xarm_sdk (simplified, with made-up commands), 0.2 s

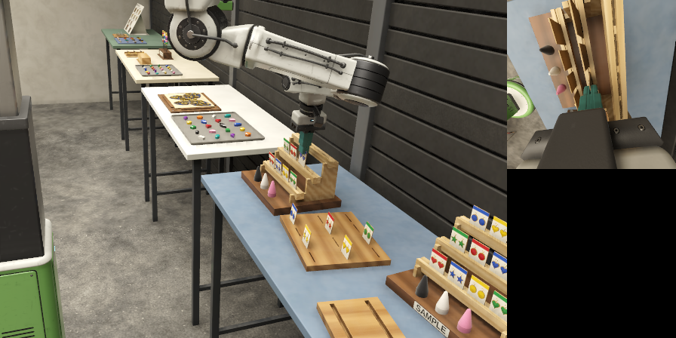R 726 214 159, 0 12 -99, 100 -1 0, 1. Base. Camera 50 -1043 671, 35 86 -38, 93 -36 5
arm.set_servo_cartesian([725.8, 213.9, 159.3, -179.9, -6.9, 89.7])
arm.set_gripper_position(7)
base.move(0.0, 0.0, 0.0)

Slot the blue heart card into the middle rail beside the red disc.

arm.set_servo_cartesian([726.4, 216.1, 156.0, -180.0, -4.0, 89.7])
arm.set_gripper_position(0)
